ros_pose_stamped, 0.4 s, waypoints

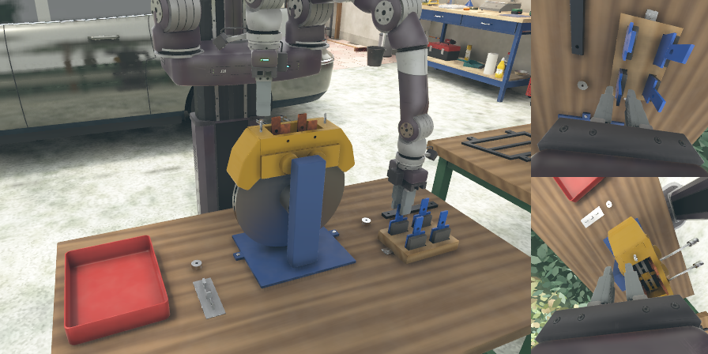R 407 -85 1105, 2 -1 -100, -94 34 -2, 22. L 451 295 805, 1 0 -100, 100 1 1, 24. Base. Camera 1196 -398 1377, -82 33 -46, 37 93 1
right_pose: {position: {x: 0.4070, y: -0.0849, z: 1.1047}, orientation: {x: -0.574, y: 0.818, z: -0.008, w: 0.005}}
right_gripper: {position: 0.0222}
left_pose: {position: {x: 0.4512, y: 0.2952, z: 0.8052}, orientation: {x: 0.702, y: 0.712, z: 0.004, w: 0.003}}
left_gripper: {position: 0.0242}
base: {forward: 0.0000, left: 0.0000, turn_left: 0.000}

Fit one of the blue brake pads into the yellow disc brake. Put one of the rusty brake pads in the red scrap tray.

right_pose: {position: {x: 0.3469, y: 0.0385, z: 1.0959}, orientation: {x: -0.709, y: 0.705, z: -0.003, w: 0.005}}
left_pose: {position: {x: 0.4511, y: 0.2956, z: 0.8051}, orientation: {x: 0.702, y: 0.712, z: 0.004, w: 0.003}}
base: {forward: -0.0001, left: 0.0000, turn_left: 0.000}
